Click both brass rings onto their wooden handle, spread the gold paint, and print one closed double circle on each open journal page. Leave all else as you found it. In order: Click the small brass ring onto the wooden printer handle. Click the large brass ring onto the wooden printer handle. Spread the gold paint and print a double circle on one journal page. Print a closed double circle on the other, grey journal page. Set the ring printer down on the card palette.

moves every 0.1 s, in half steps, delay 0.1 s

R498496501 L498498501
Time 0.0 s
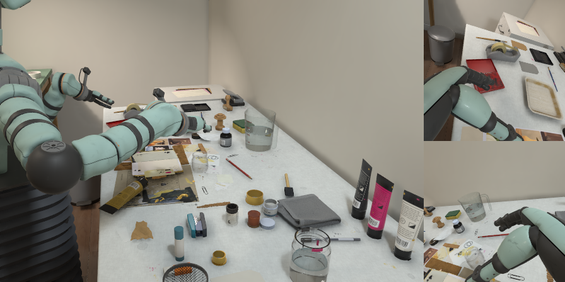C522 R483590498475551582597508525081t513490603i518589604m503590605e432570394 L399603603588545516535462414081t513510603i518411604m503411605e320630568

R498496492500502500500
R497498482498506499500
R494500466498512499500
R493502448498516499500
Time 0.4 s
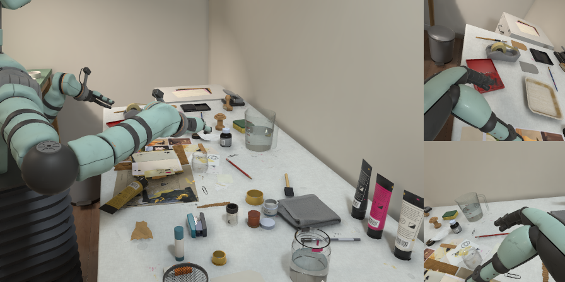C522 R483590495478552583597508521081t513490603i518589604m503590605e430570393 L399603603588545516535462414081t513510603i518411604m503411605e320630568

R494506429495522497500
R494508416493526498500
R494508410493528498500
R494508410493528498500
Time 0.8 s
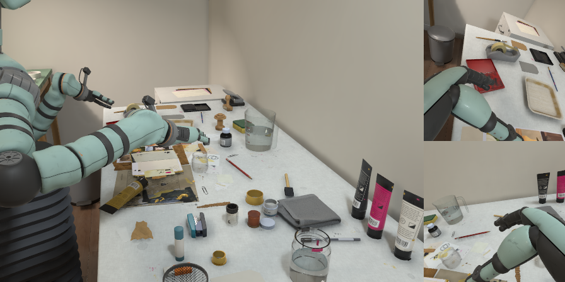C522 R483592479493555583600507504081t513490603i518589604m503590605e417572386 L399603603588545516535462414081t513510603i518411604m503411605e320630568

R494508410493528498500
R494508410493530498500
R494508410493530498500
R494508410493530498500
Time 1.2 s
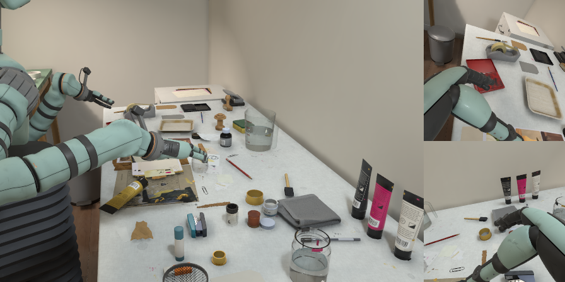C522 R483595456515560579598505478081t513490603i518589604m503590605e396574380 L399603603588545516535462414081t513510603i518411604m503411605e320630568

R494508410493528498500
R495510412493528498500
R495508418493528498500
R496506428495524497500
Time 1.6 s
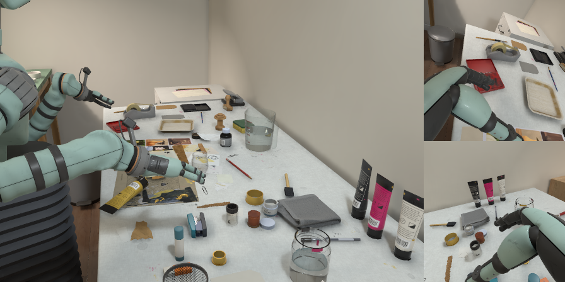C522 R483597436532563571591502458081t513490603i518589604m503590605e382575379 L399603603588545516535462414081t513510603i518411604m503411605e320630568

R496504445496518499500
R496502464498512499500
R496498480498508499500
hold
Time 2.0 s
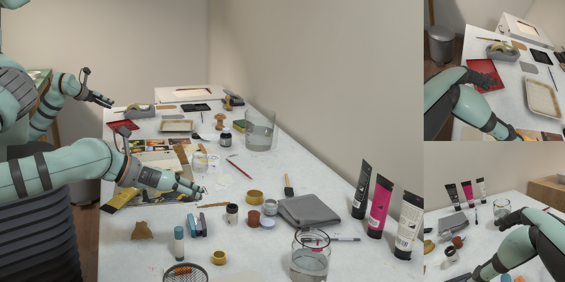C522 R483599427539564566586500449081t513490603i518589604m503590605e378576380 L399603603588545516535462414081t513510603i518411604m503411605e320630568

R498496501
hold
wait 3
R494492502
hold
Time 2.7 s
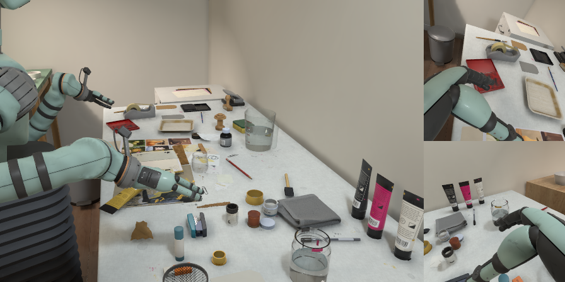C522 R483599427540564566586500448081t513490603i518589604m503590605e377577380 L399603603588545516535462414081t513510603i518411604m503411605e320630568

hold
hold
hold
R499494502504500501500
R498490509515500502500
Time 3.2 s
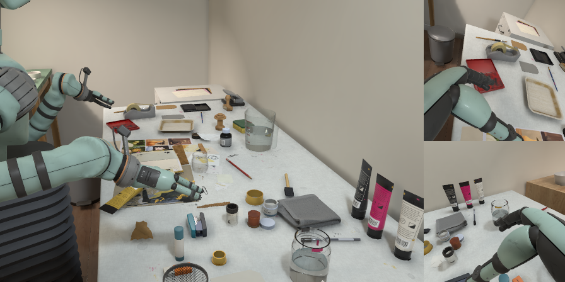C522 R482598427540564566586500448081t513490603i518589604m503590605e377576380 L399603603588545516535462414081t513510603i518411604m503411605e320630568

R498486515526502503500e505504503
R498480521537504506500e504500501
R500472527548506509500e504504501
R500464529559508510500e507504502
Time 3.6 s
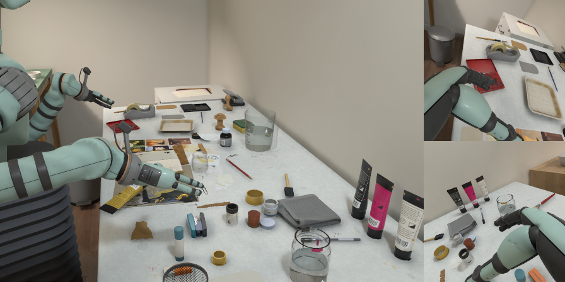C522 R483595431539549578584516448081t513490603i518589604m503590605e378577380 L399603603588545516535462414081t513510603i518411604m503411605e320630568

R502456529568508513500e504506501
R503448526580510518500e504506501
R508440519590512522500e509504502
R511434509599514525500e507508502
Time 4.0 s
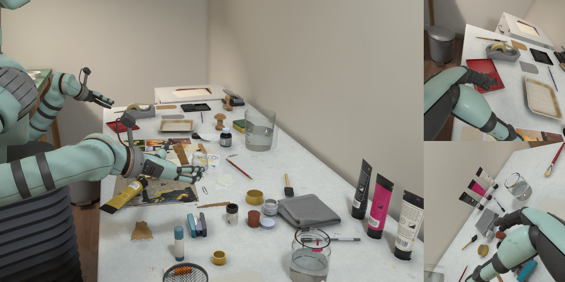C522 R484584438542505590576552462081t513490603i518589604m503590605e379578380 L399603603588545516535462414081t513510603i518411604m503411605e320630568

R515430500607514529500e506506500
R517428487614514533500e509506502
R521432471621514535500e507512504
R525442457626514540500e510514505
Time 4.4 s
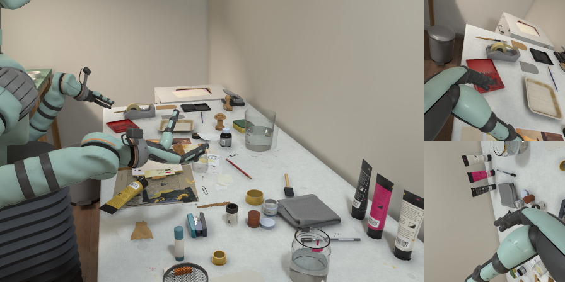C522 R489567435558449564557581513081t513490603i518589604m503590605e381579381 L399603603588545516535462414081t513510603i518411604m503411605e320630568

R528454446632512545500e507510502
R530468439634512546500
R531488435637510547500
R530506437639510549500
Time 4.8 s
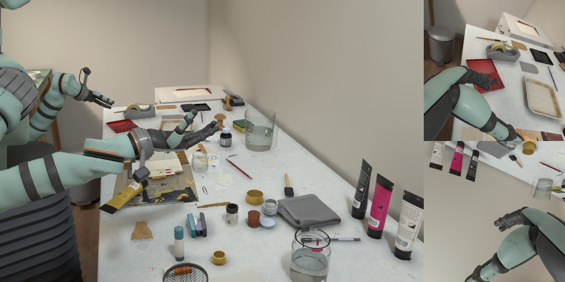C522 R498559418584448487536537585081t513490603i518589604m503590605e384582381 L399603603588545516535462414081t513510603i518411604m503411605e320630568

R525524443638508551500
R520538455635508550500e509510504
R515546466633508549500
R509554481629508550500
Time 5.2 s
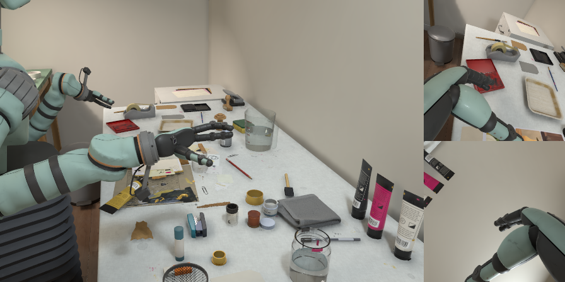C522 R503568407591507459541466585081t513490603i518589604m503590605e385583382 L399603603588545516535462414081t513510603i518411604m503411605e320630568

R502554493625510549500
R496554501621512550500e509508504
R490552509613514550500e508514506
R485546519604514549500
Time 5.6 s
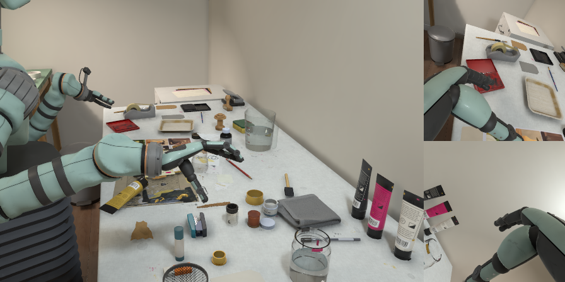C522 R504583407573568490567431526081t513490603i518589604m503590605e388585383 L399603603588545516535462414081t513510603i518411604m503411605e320630568

R482538524597514547500e507508504
R481530526586512544500e507510504
R480522531576510540500e507508504
R479514529565510537500e507506504
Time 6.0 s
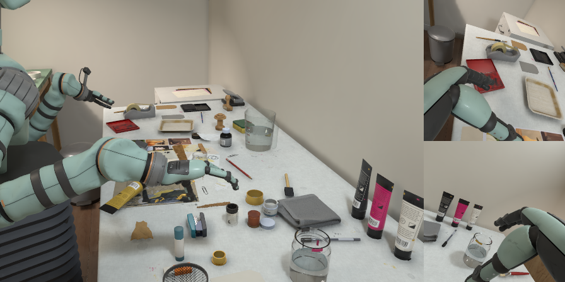C522 R499593414547579538588459477081t513490603i518589604m503590605e389587384 L399603603588545516535462414081t513510603i518411604m503411605e320630568

R481508526553508532500e505504503
R484504523543504525500e502504501
R487500518533502520500e504502501
R489498512523502514500e502502501
